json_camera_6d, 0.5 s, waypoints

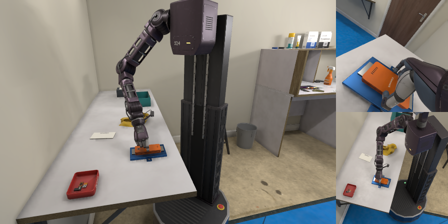R -97 173 891, 19 90 39, 20 35 -91, 34, tips 14 7 95, 13 69 93, 6 38 53, -8 36 47, -18 35 43. Base. Camera 1257, -1 -94 -34
{"arm": {"position": [-0.097, 0.173, 0.891], "rotation": [0.960, -0.253, 0.118, 0.204, 0.350, -0.914], "gripper": 0.034, "thumb": [0.014, 0.007, 0.095], "index": [0.013, 0.069, 0.093], "middle": [0.006, 0.038, 0.053], "ring": [-0.008, 0.036, 0.047], "little": [-0.018, 0.035, 0.043]}, "base": [0.000, 0.000, 0.000]}

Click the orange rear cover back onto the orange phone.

{"arm": {"position": [-0.098, 0.182, 0.897], "rotation": [0.960, -0.255, 0.111, 0.199, 0.347, -0.917], "gripper": 0.019, "thumb": [0.014, 0.015, 0.094], "index": [0.014, 0.063, 0.093], "middle": [0.006, 0.038, 0.052], "ring": [-0.008, 0.036, 0.047], "little": [-0.018, 0.034, 0.044]}, "base": [0.000, 0.000, 0.000]}
